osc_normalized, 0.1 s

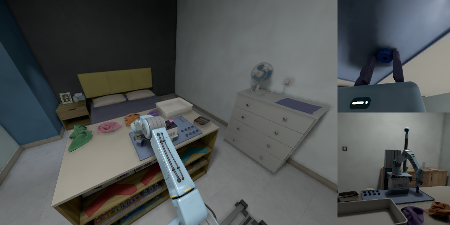R 712 -11 29, 0 0 -100, -75 66 1, 41. Base. Camera 18 138 729, 74 -44 -50, -51 -86 0

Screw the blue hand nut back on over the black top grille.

[0.006, 0.002, -0.009, 0.000, 0.000, 0.000, -0.14, 0.000, 0.000, 0.000]
